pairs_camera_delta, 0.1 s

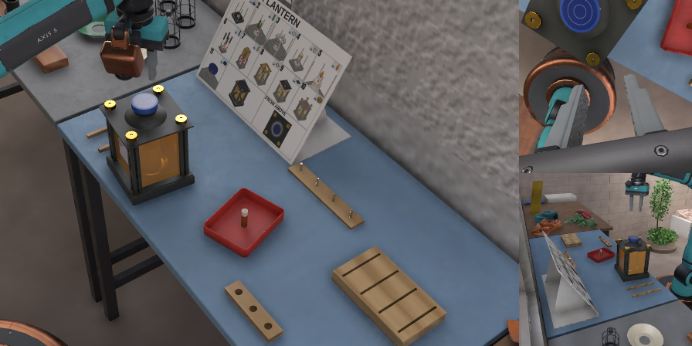R -233 -200 1512, -4 71 70, 98 17 -12, 36. Base. Camera 2105, 4 -71 -70

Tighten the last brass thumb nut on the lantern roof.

position x=-5 y=-2 z=-6 rotation rx=+0.0 ry=-0.4 rz=-0.2 | base forward=+0 left=+0 turn_left=+0.0
